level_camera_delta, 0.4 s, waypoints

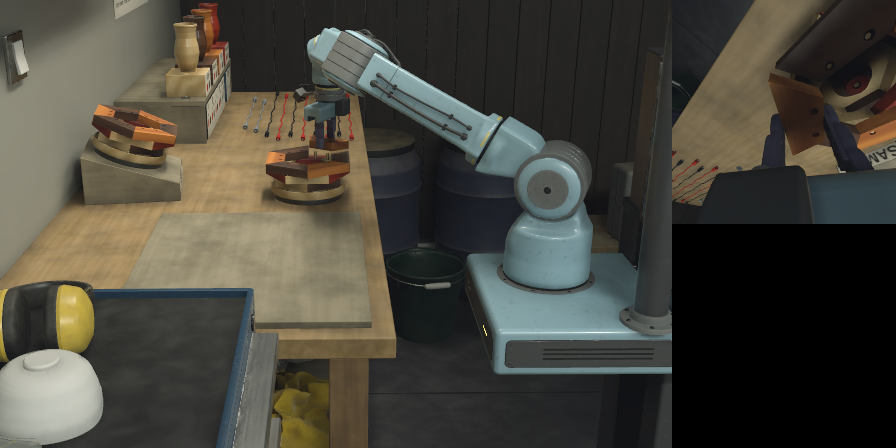R -16 498 1931, -1 100 1, -50 1 -87, 37. Camera 603, 0 34 94, 100 0 0

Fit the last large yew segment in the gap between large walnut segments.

R499509498500500500463
